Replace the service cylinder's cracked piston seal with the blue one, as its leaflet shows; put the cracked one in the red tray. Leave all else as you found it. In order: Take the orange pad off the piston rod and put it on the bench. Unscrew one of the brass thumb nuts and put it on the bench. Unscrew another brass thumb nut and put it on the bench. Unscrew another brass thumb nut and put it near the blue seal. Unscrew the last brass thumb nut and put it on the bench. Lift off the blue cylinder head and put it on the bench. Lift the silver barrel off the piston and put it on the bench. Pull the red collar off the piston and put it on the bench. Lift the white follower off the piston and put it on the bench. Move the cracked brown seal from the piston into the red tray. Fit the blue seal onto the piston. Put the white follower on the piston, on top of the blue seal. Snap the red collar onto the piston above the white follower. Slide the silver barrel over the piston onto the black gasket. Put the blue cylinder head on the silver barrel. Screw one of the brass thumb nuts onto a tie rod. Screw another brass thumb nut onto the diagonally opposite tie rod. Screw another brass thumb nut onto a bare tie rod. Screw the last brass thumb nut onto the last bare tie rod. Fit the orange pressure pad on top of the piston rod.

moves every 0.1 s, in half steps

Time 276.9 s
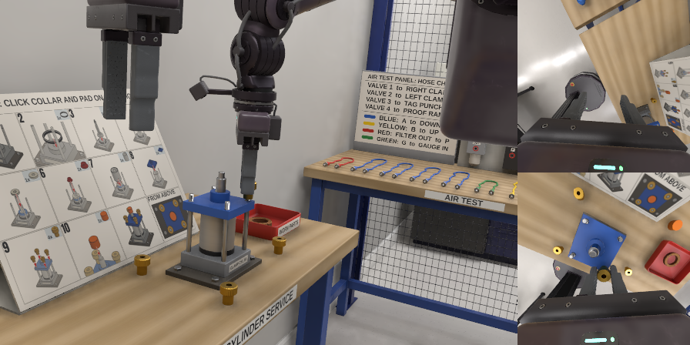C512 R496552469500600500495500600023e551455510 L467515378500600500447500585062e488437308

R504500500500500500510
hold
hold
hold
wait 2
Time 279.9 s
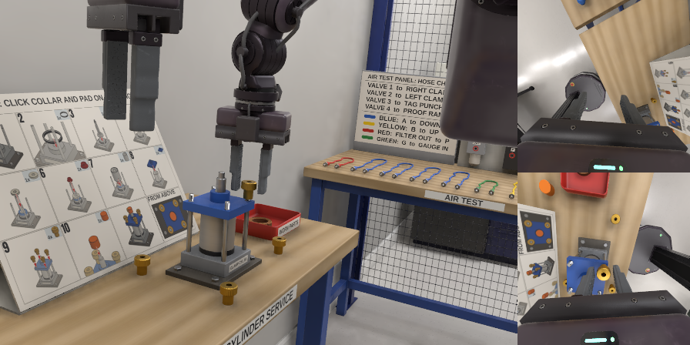C512 R497552469500600501599500484033e549441503 L467515378500600500447500585062e488437308

R502498502500404500500
R504500502500416500500
R502498500500440500500
R502498498500472500500
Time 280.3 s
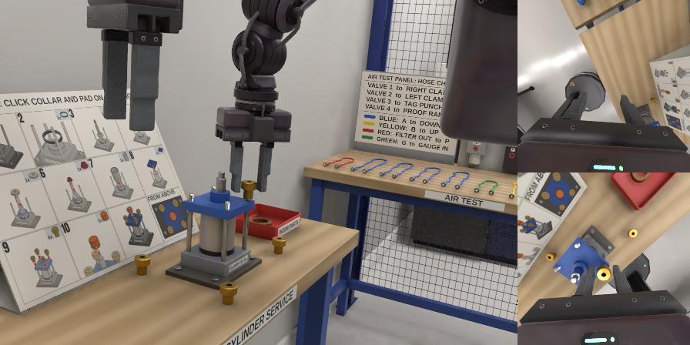C512 R497552469500600500594500535033e549440503 L467515378500600500447500585062e488437308

R504498500500494500500
hold
hold
R502500502
R502500500500500500467
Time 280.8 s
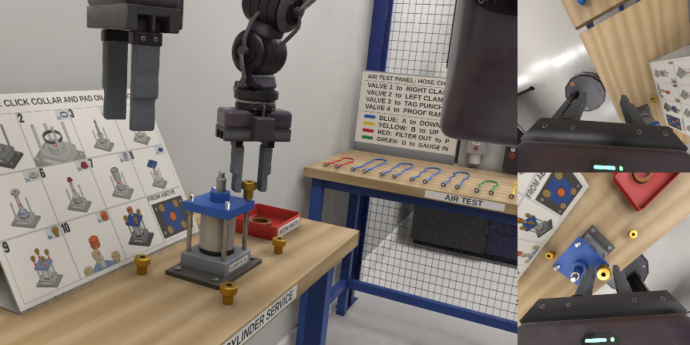C512 R497552469500600500593500538033e549439503 L467515378500600500447500585062e488437308

hold
hold
hold
hold
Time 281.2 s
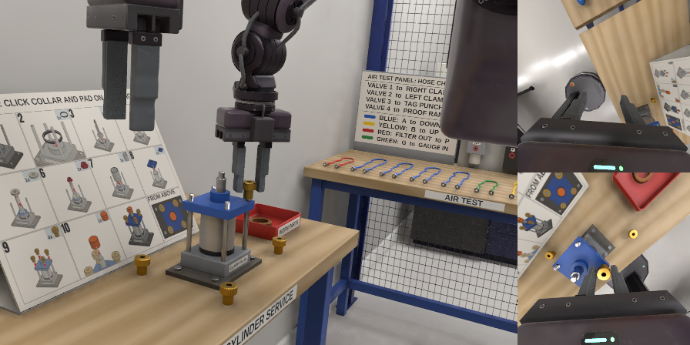C512 R497552468500600500593500538024e549439502 L467515378500600500447500585062e488437308

hold
R502498502500508500500
R502498502500544500500
R502498502500584500500
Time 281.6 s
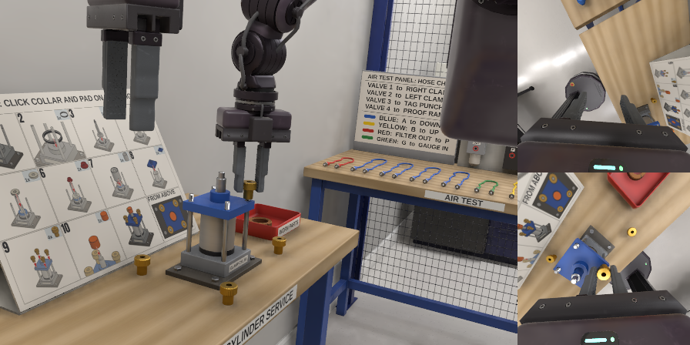C512 R497552468500600500597500524024e549441503 L467515378500600500447500585062e488437308

R502498502500600500500
R504498502500602502500
R504498502500604502500
R504498502500604500500
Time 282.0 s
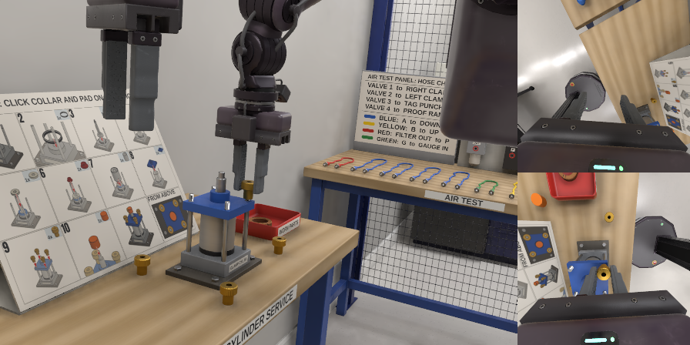C512 R497552468500600500586500449024e551447507 L467515378500600500447500585062e488437308

R504498502500604500500e501518508
R504498502500602500500
R504500500500602500500
R504500500500604500500
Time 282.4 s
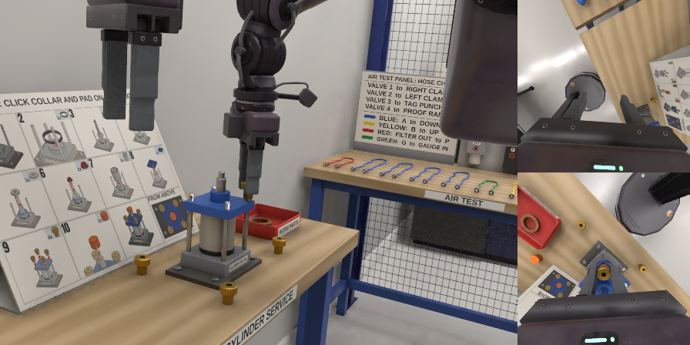C512 R497552469500600500524500403024e551451509 L467515378500600500447500585062e488437308

R504500500500604500500
R504500500500602500500
R504500500500602500500e498504500
R504500500500604500500e496492496
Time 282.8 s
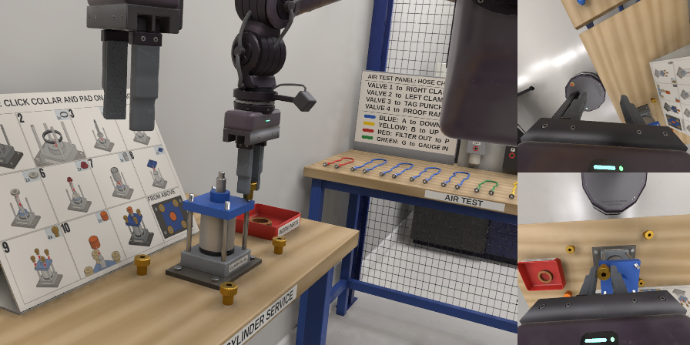C512 R497552469500600500456500410024e552455510 L467515378500600500447500585062e488437308

R504500500500604500500
R504500500500602500500e498498498
R504500500500602500500
R504500500500604500500e498506500
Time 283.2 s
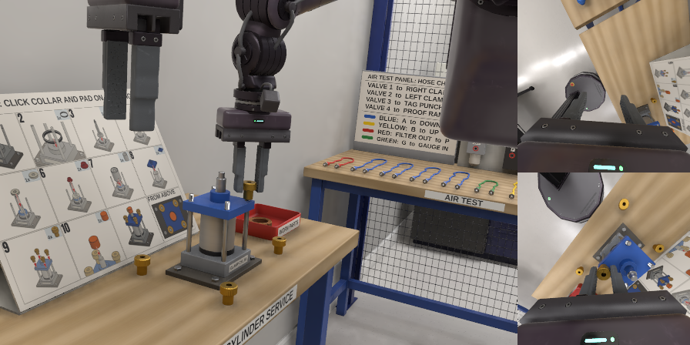C512 R497552469500600500403500477024e552455510 L467515378500600500447500585062e488437308

R504500500500604500500e496498498
R504500500500602500500
R502500500500604500500e496502498
R502500500500604500500e496494496
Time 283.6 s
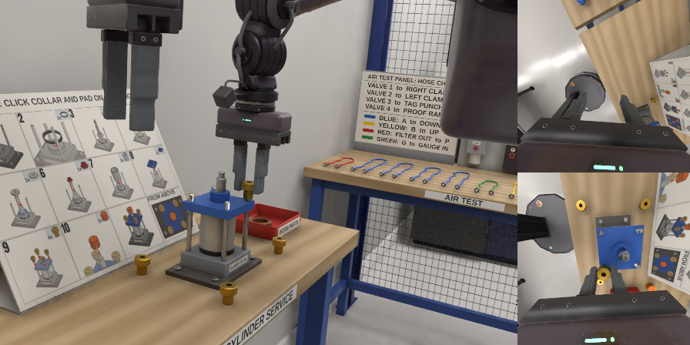C512 R497552469500600500416500554024e552455511 L467515378500600500447500585062e488437308

R502500500500602500500
R502500500500600500500e496502498
R502500500500592500500e494496495
R502500500500576500500
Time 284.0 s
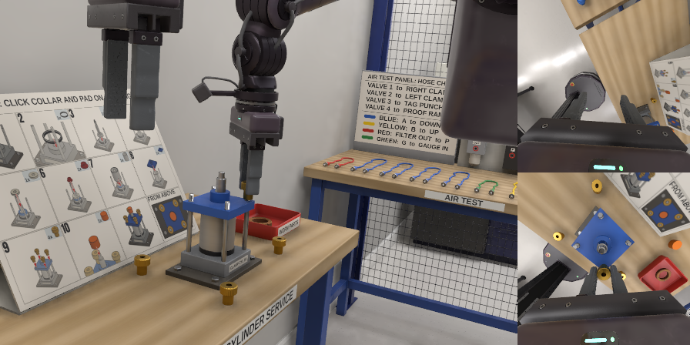C512 R497552469500600500475500597024e552455510 L467515378500600500447500585062e488437308

R502500500500544500500
hold
hold
R502500500500500500510
R502500500500500500509
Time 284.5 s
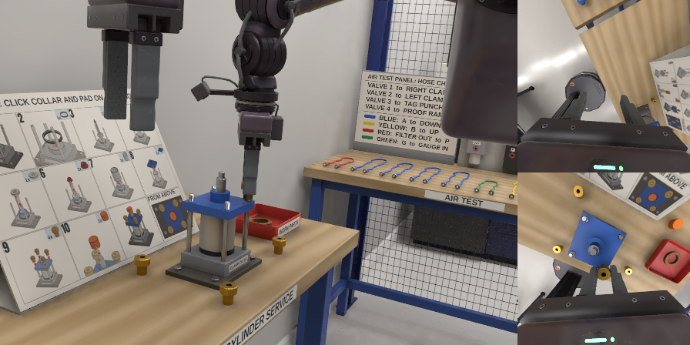C512 R497552469500600500495500600024e552456511 L467515378500600500447500585062e488437308

hold
hold
hold
hold
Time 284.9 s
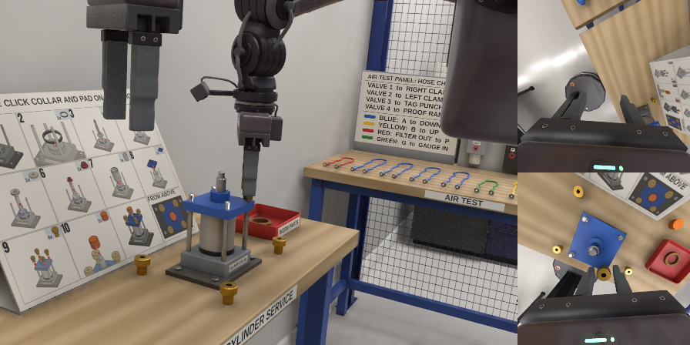C512 R497552469500600500495500600033e552456511 L467515378500600500447500585062e488437308

R504498500500492500500
R504498500500456500500e498484496
R504498500500418500500
R502496500500400500500
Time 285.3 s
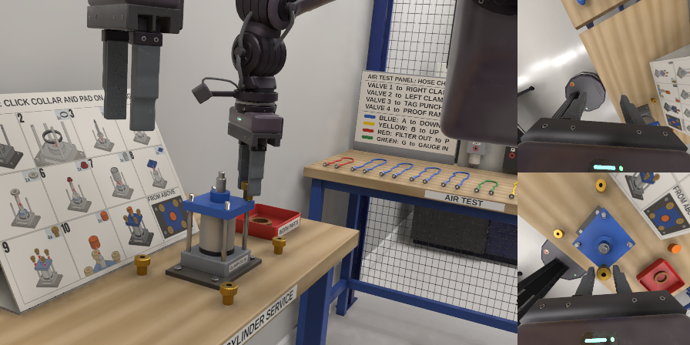C512 R497552469500600500454500589033e551454510 L467515378500600500447500585062e488437308

R502498500500396500500
R502500502500396502500e495476490
R502498500500398502500
R504498500500398500500
